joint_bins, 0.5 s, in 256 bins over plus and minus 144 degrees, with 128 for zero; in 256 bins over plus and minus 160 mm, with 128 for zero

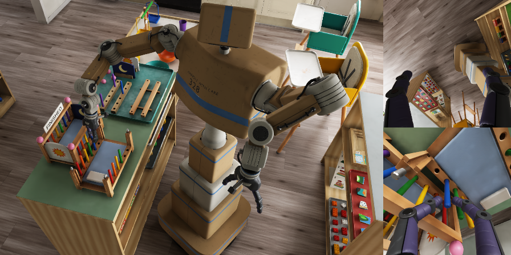R joints 60 52 -79 74 -63 -18 29, 433 -428 149, 18 -1 -98, 22 97 3, 17, tips 0 -17 146, 0 16 147. L joints -18 146 15 120 -48 37 -118, 324 373 455, 0 0 -100, 0 -100 0, 126, tips 0 75 146, 0 -74 147. Torso joints 697. Base. Camera 861 604 1439, -49 -43 -76, -69 72 4

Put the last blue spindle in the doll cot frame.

133 131 131 135 119 128 133 50 128 128 128 128 128 128 128 128 128 128 128 128 128 255 128 128 128 128 128 128 128 128 128 128
